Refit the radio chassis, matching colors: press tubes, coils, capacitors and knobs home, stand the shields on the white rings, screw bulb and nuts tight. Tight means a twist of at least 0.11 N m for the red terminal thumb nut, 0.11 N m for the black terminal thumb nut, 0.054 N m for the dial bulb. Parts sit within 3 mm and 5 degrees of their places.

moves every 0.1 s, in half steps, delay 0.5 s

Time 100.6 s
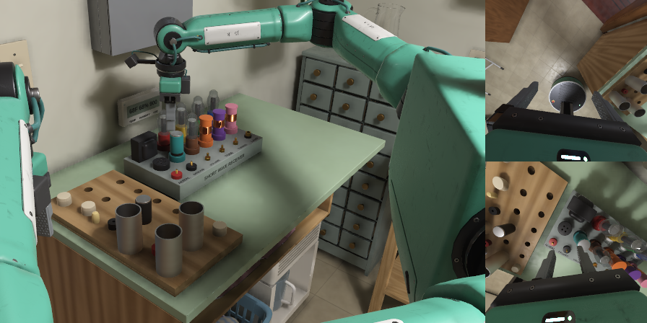C529 R461623515499600500494500600043e553560534 L436602364500600500515500599110e473565281

R489506432500536500500e462490482
R489506432500536500500e461490480
R489506432500536500500e460494478
R488510430500534500500e458498477
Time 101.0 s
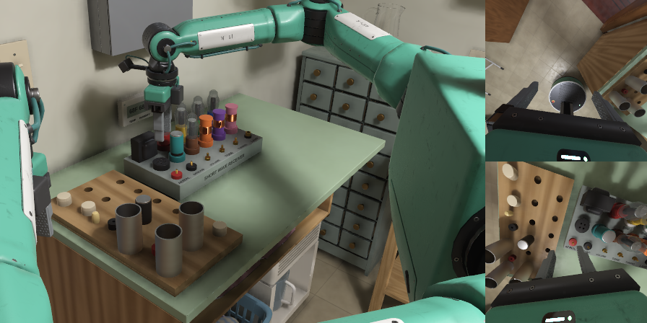C529 R458623500499600500521500598043e547559531 L436603364500600500515500599110e473565281

R487516429500524500500e456498474
R489522432500512500500e459500474
R493530447
R497536464
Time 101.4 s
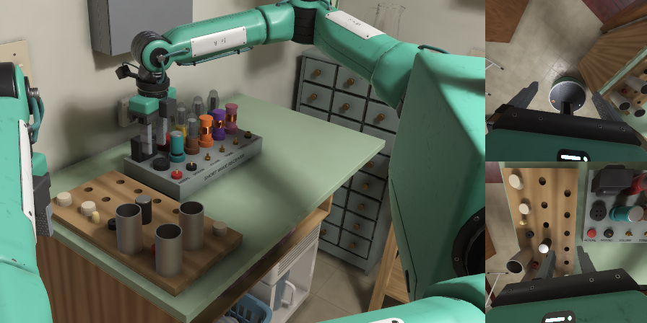C529 R456624485499600500546500589043e540557528 L436603364500600500515500599110e473565281

R499532483
R501524494498500501500
hold
R503504500
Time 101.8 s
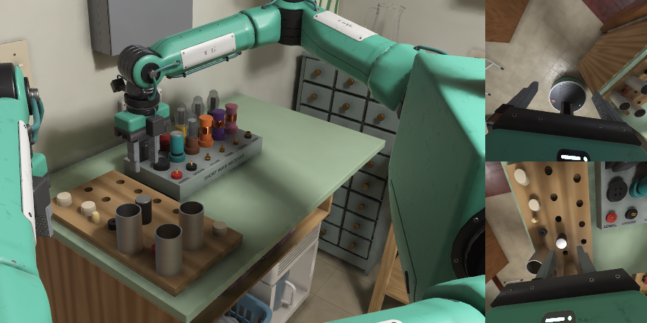C529 R453628471499600501559500581043e530557522 L436603364500600500515500599110e473565281

hold
hold
R502518499
R503536500
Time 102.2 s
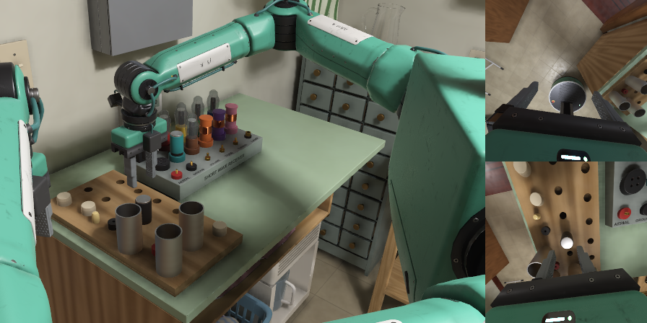C529 R452634467499600500559500580043e527560520 L436603364500600500515500599110e473565281

R503550500
R502554499
R502550499
R502542499
R502530499
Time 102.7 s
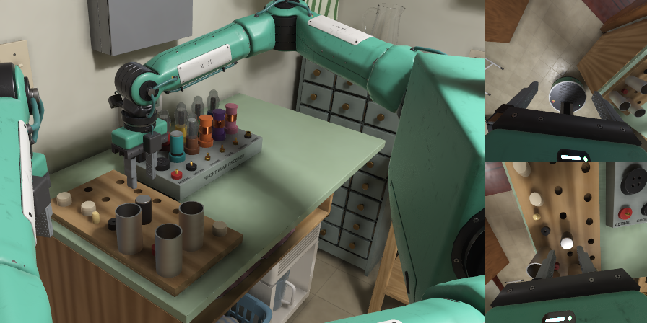C529 R452636467499600500559501581043e527560520 L436603364500600500515500599110e473565281

R503520500
R503510500
hold
hold
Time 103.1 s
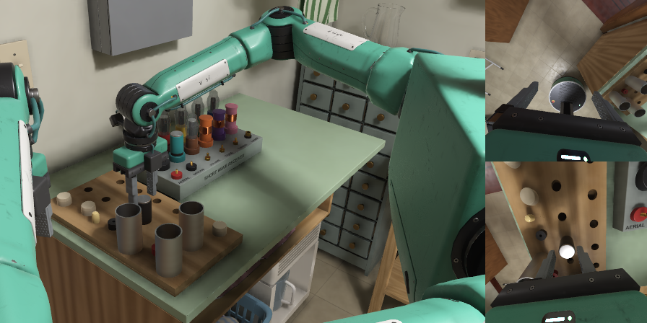C529 R452646467499600500559500581043e525565519 L436603364500600500515500599110e473565281

R502500499500500500460
R502500499500500500460
R502500499500500500466
hold
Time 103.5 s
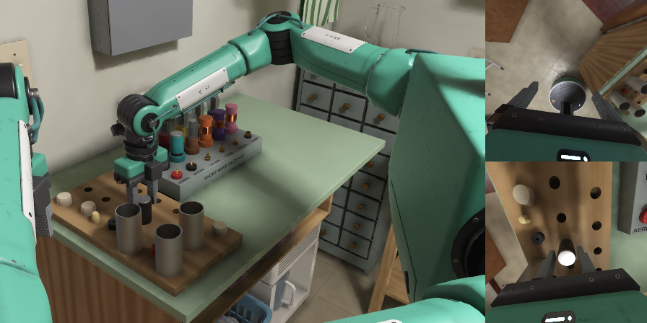C529 R452651468499600500559501581043e525567519 L436603364500600500515500599110e473565281

hold
hold
R502480499e499482498
R503454500e505476503
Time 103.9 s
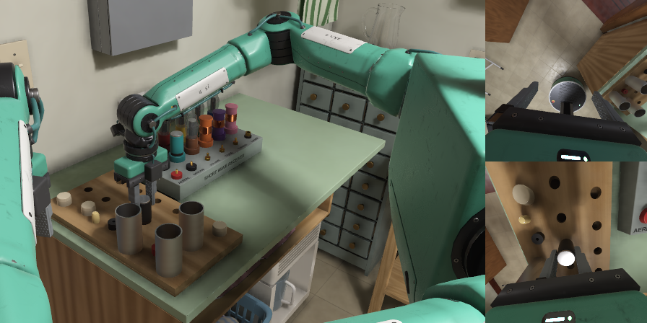C529 R452651468499600500559501581033e525568519 L436603364500600500515500599110e473565281

R503430513e516470510
R506422533e525468516
R506430562
R508448583
R508464596
R508476603
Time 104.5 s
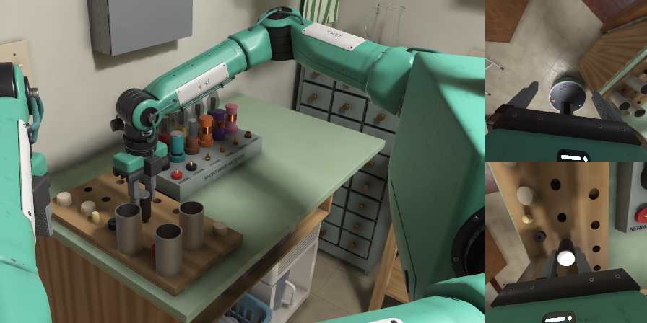C529 R452646468499600500559501581033e525565520 L436603364500600500515500599110e473565281

R510484605
R508488603e538500518
R508498593e528500513
R506510582e520506509
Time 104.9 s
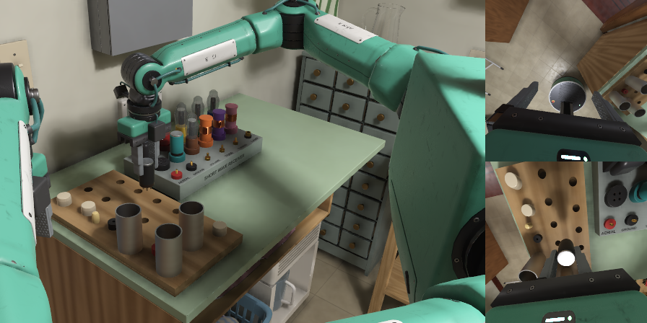C529 R453632480499600500559501581033e534559525 L436603364500600500515500599110e473565281

R507526556e509512505
R505538532e501512502
R503536510
R503524500
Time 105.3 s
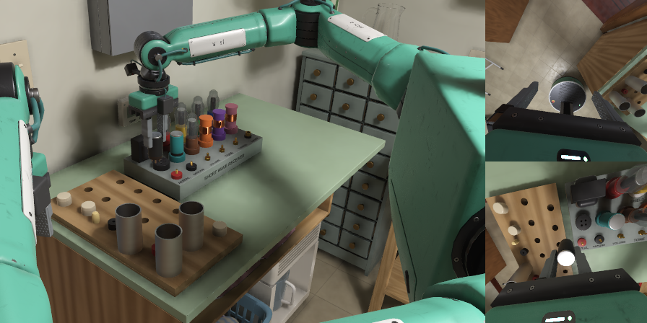C529 R454627503499600499559501581033e543560530 L436603364500600500515500599110e473565281

R502512496
hold
R502500499
hold
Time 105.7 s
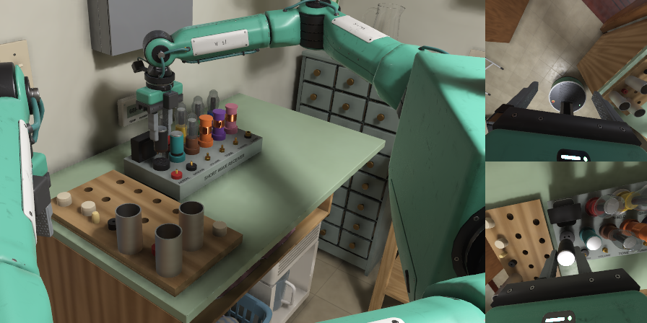C529 R455632516499600500559501581033e546562531 L436603364500600500515500599110e473565281

hold
R502502499
R499506498
R499510498
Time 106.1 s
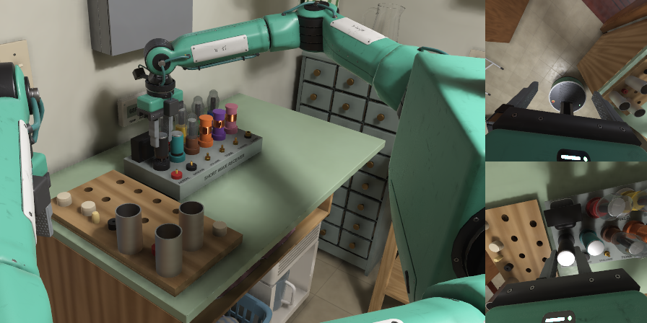C529 R455636516499600500559501581033e546563531 L436603364500600500515500599110e473565281

R502510499
hold
hold
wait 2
R502510499
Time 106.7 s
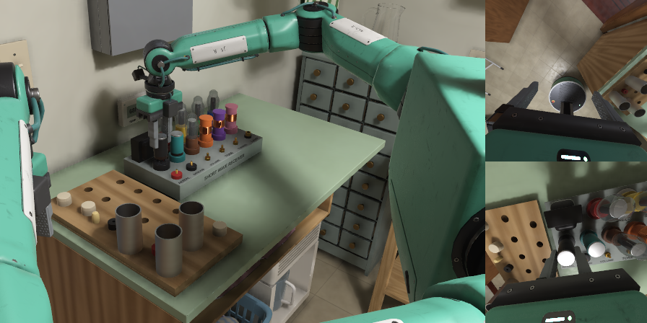C529 R455637516499600500559501581033e546563531 L436603364500600500515500599110e473565281

R503518498
R503522498
R502526499
R502530499
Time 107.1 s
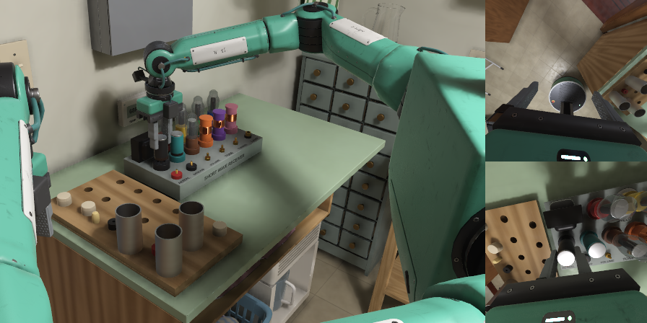C529 R455637516499600500559501580033e546563531 L436603364500600500515500599110e473565281

R502534499
hold
hold
R502530499499500498500
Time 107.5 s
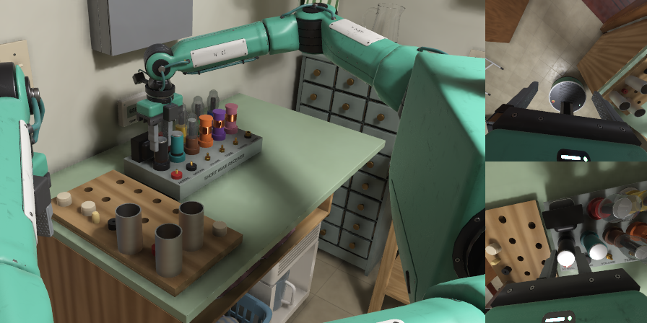C529 R455639516499600500560500580033e545564531 L436602364500600500515500599110e473565281

hold
R502528499
R502516499
R503504498499500498510
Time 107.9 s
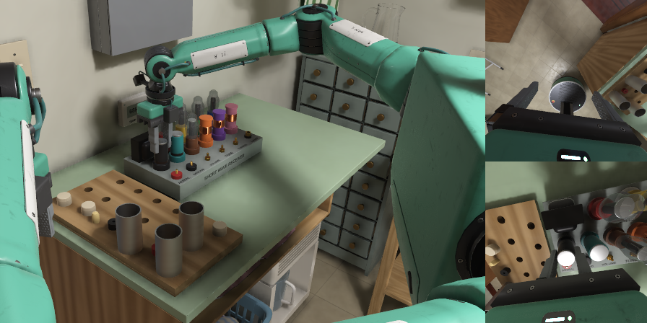C529 R455640516499600501560500580033e545565531 L436602364500600500515500599110e473565281

R503502498
R502498499
hold
hold
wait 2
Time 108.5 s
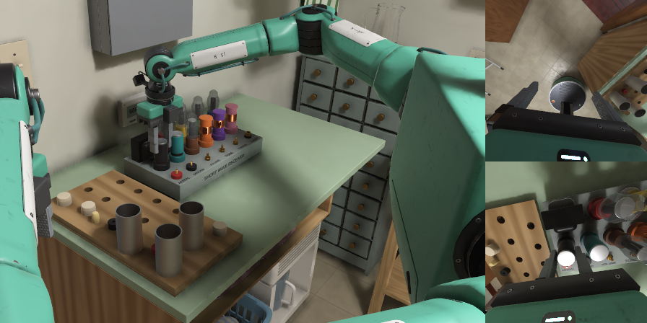C529 R455640516499600501560500580043e545565531 L436603364500600500515500599110e473565281

hold
hold
R502478499
R503456495
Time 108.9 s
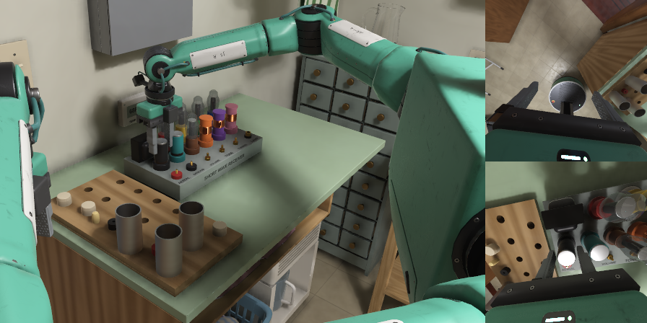C529 R455640516499600500560500580043e545565531 L436602364500600500515500599110e474565281

R512436483
R525430467500498500500e521474507
R537446447500492500500e523474507
R547470434500484500500
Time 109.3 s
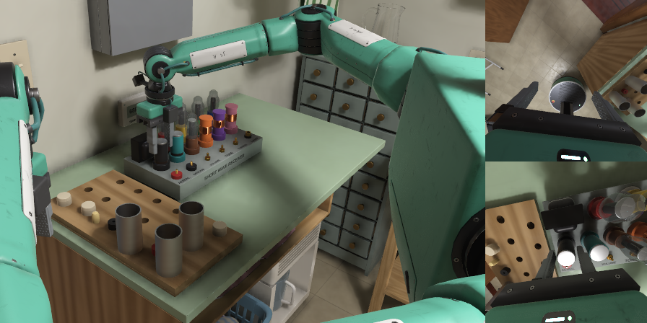C529 R455640516500600500560500580043e545565531 L436602364500600500515500599110e473565281

R549488430500472500500
R548496431500466500500
R547502434499464498500
R547504434499464498500
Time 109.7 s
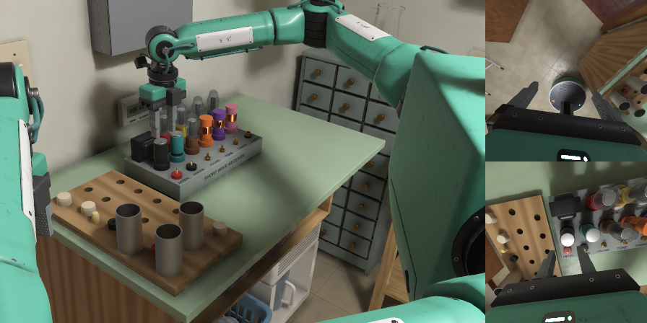C529 R458626511499600500559500581043e549560532 L436602364500600500515500599110e473565281

R547504434499464498500
R546504435500464500500
R547504434500462500500
R546504435500464500500
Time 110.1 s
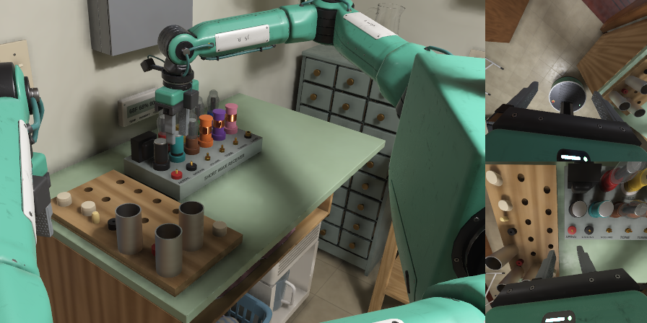C529 R469623497499600501540500592043e554559534 L436603364500600500515500599110e473565281

R546506435499464498500e493492498
R546510435499466498500
R547514434500478500500
R546522435500490500500
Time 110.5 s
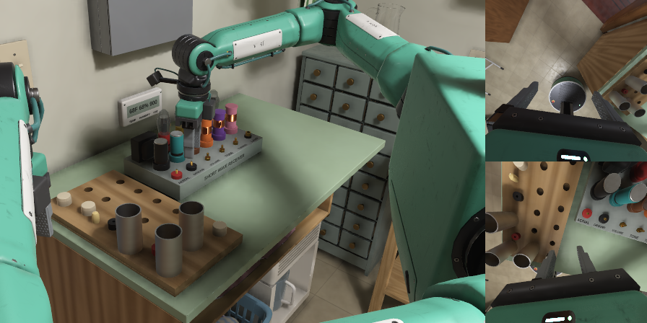C529 R478624483499600501514500599043e556559535 L436603364500600500515500599110e473565281

R535530451
R523536468
R513534484
R505524493
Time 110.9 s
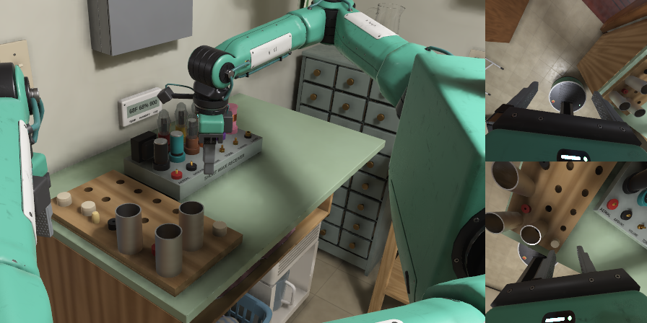C529 R488626469499600500488499599043e554559534 L436603364500600500515500599110e473565281

R502512499
hold
hold
hold
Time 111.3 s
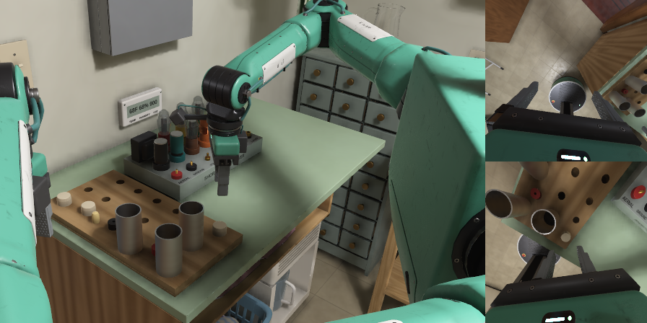C529 R495632460499600501486499599043e550560533 L436603364500600500515500599110e473565281

hold
R501502502
hold
hold
R502502499
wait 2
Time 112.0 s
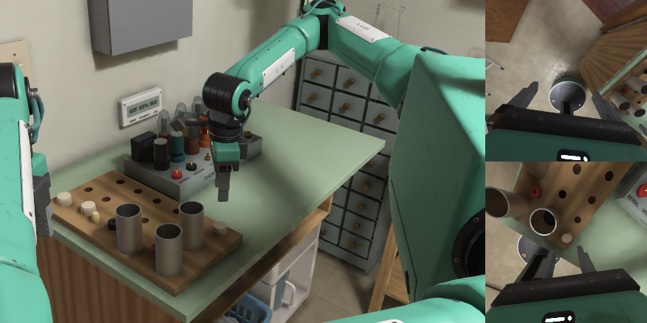C529 R495634460499600500486500599043e550562533 L436603364500600500515500599110e473565281

R503524498
R503548498500498500500
R502568499e482518494
R502578499e482524494
R502574499e483526495
R503562500e489524496
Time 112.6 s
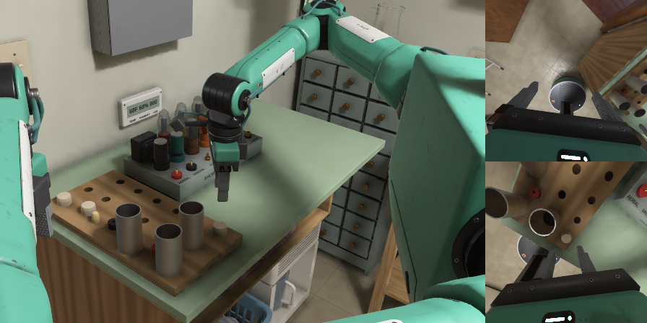C529 R494635460499600500486500599043e550562533 L436603364500600500515500599110e473565281

R502542499e488512494
R503532498
R502516499
hold
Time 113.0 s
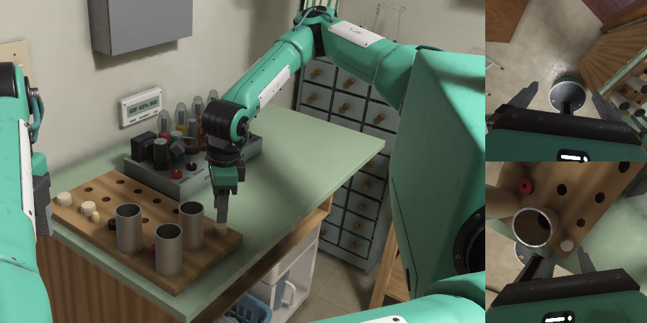C529 R495650460500600501485499599043e547566532 L436603364500600500515500599110e473564281

hold
hold
hold
R501500502
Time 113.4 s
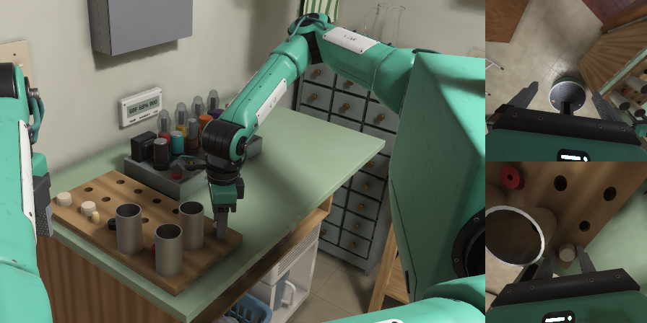C529 R495659460500600501485499599043e544570531 L436603364500600500515500599110e473565281

hold
R500500500
hold
R502500499
R503500500500500500460
R503500500500500500460
R502502499500500500460
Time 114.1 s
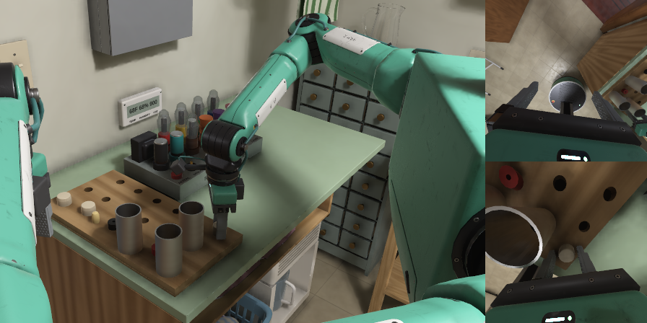C529 R494659460499600500485499599043e544570531 L436603364500600500515500599110e473565281

hold
hold
hold
R502480499
R502456503
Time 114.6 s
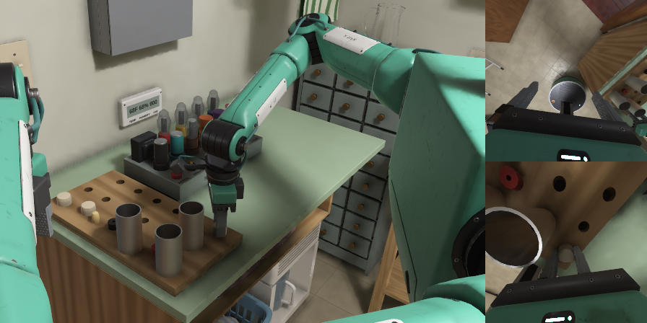C529 R494659460499600500485500599030e545570531 L436603364500600500515500599110e473565281

R504436517
R504430537
R508442565
R510458587
R510476599e590494523
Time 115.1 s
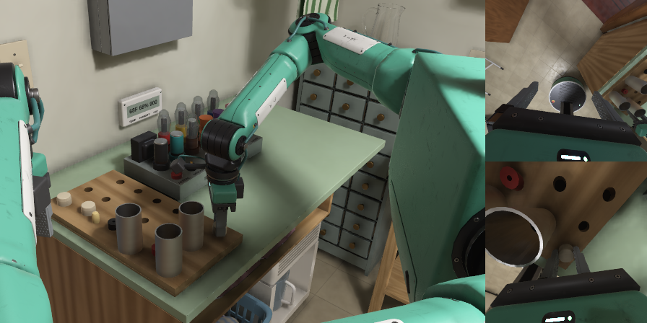C529 R494657460499600500485500599030e545569531 L436603364500600500515500599110e473565281

R511486604
R511490604
R510492602
R510494602
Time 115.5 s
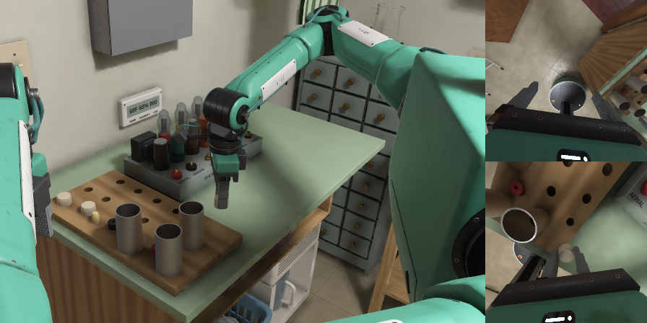C529 R495643468499600500485500599030e556565535 L436603364500600500515500599110e473565281

R511492604
R510492602
R511492601500502500500
R510492602
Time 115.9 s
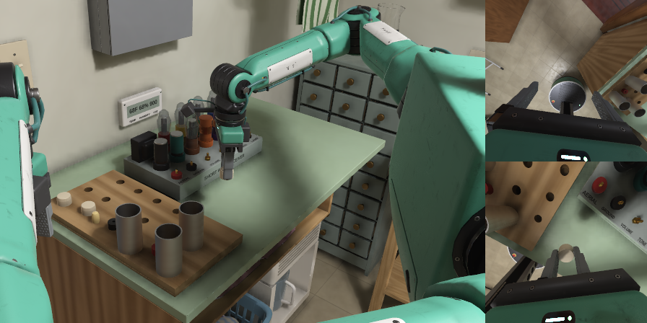C529 R497639491500600500485500599030e575566539 L436603364500600500515500599110e473565281

R510494602
R510496602
R511498601
R512506592
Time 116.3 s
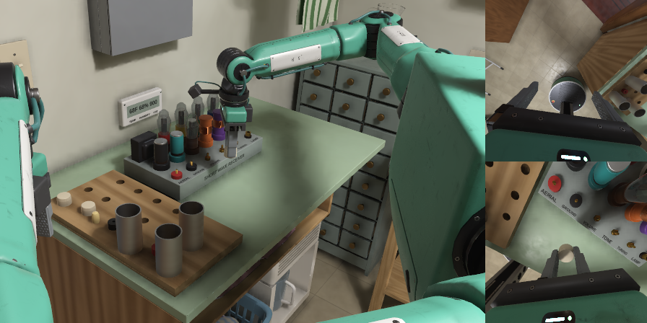C529 R499637513500600499485500599030e587568540 L436603364500600500515500599110e473565281

R510516579
R506530552
R503538526
R503534507
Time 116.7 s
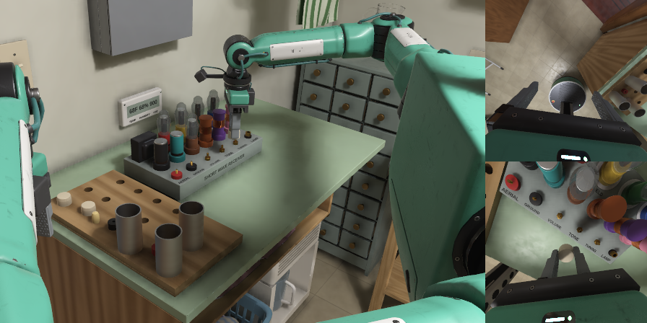C529 R501635536500600499486501599030e593569539 L436603364500600500515500599110e473565281

R502524499
R502512496
hold
hold
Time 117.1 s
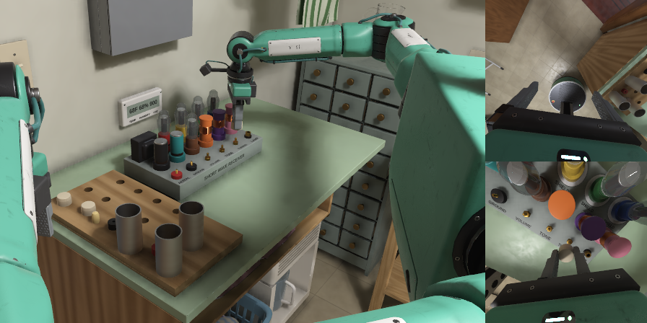C529 R502639553500600499486501599030e593569539 L436603364500600500515500599110e473565281

hold
hold
hold
hold
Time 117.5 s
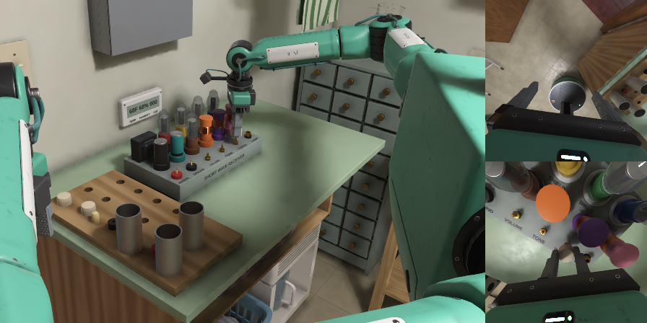C529 R502644554500600499486501599030e593569539 L436603364500600500515500599110e473565281

hold
R500504497
R500510500501498502500
hold
R502504499
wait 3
R500502497
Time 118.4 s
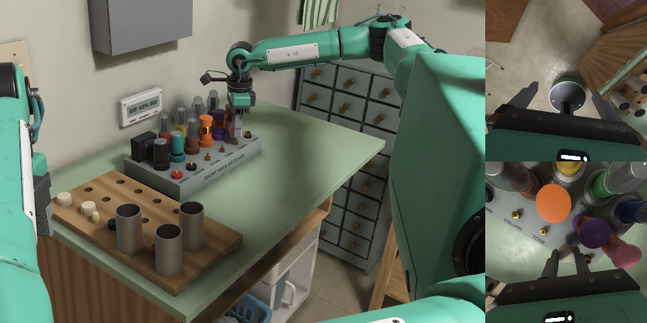C529 R502645554499600500485500599030e592569539 L436603364500600500515500599110e473565281

R500506497
R502508499
R503508498
hold
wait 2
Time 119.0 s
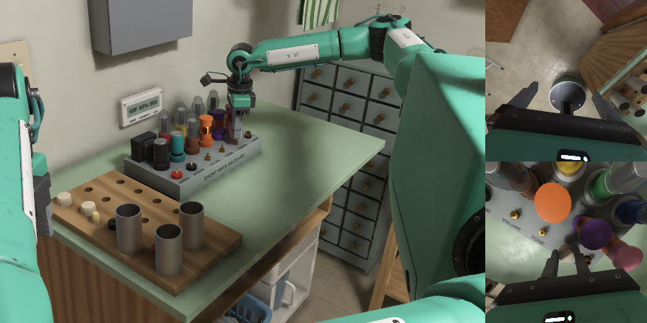C529 R502646554499600500485500599030e592569539 L436603364500600500515500599110e473565281

R502506499
R502512499
R500516497
R502516496
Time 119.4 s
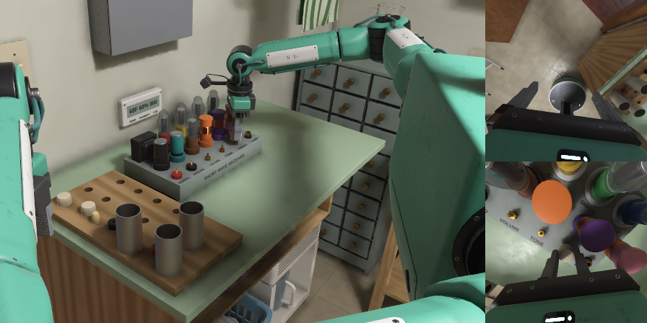C529 R502647554499600500485500599030e592569539 L436603364500600500515500599110e473565281

R503518498
R503524498499500498500
hold
hold
R503528498
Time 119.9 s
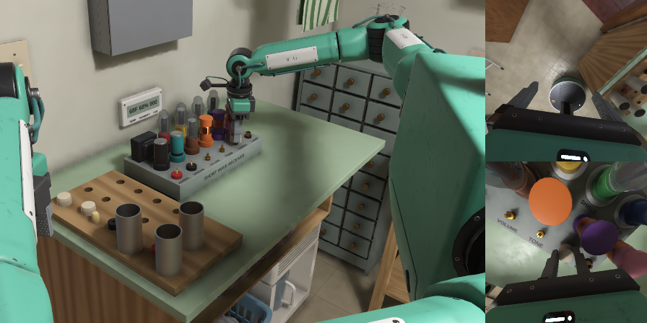C529 R502649554499600500485500599030e591569540 L436602364500600500515500599110e473565281

R503532498
R503532498
hold
hold
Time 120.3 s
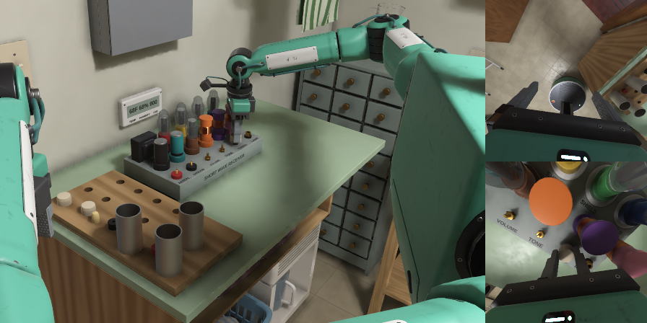C529 R502649554499600500485499599030e591569540 L436603364500600500515500599110e473565281

hold
R503514498
R502502499
R500498497
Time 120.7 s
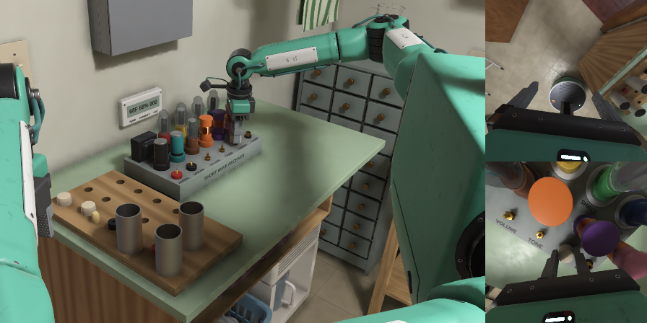C529 R502650554499600501485499599030e591570540 L436603364500600500515500599110e473565281

R500496497
R500494497
hold
hold
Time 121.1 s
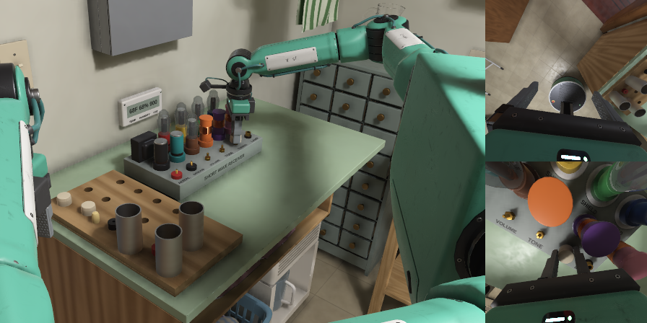C529 R502650554499600500485500599029e591570540 L436603364500600500515500599110e473565281

hold
R500502497
R500506497
hold
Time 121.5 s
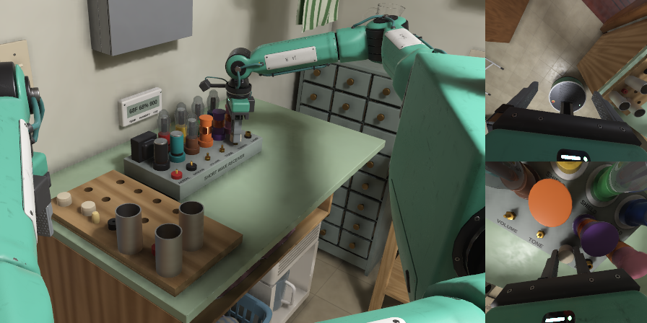C529 R502649554500600500485500599029e591570540 L436602364500600500515500599110e473565281

hold
hold
R500500497500500500510
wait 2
R504502499
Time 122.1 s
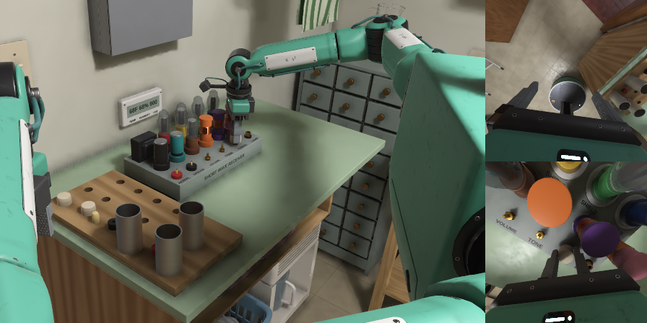C529 R502650554500600500485500599029e591570540 L436602364500600500515500599110e473565281

R504498499
R504486499
R503472498
R503472498
R503480498
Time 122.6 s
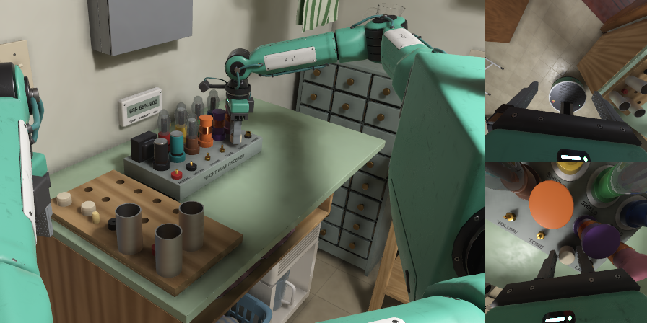C529 R502650554500600500485500599039e590570540 L436603364500600500515500599110e473565281

R503490498
hold
R502500499
R502500499500500500467
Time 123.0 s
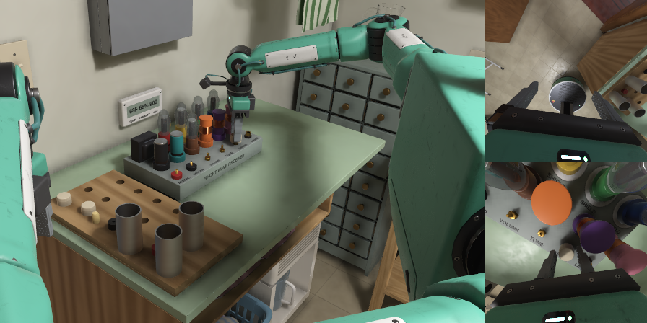C529 R502647554500600500485500599039e592569539 L436603364500600500515500599110e473565281

hold
hold
hold
hold
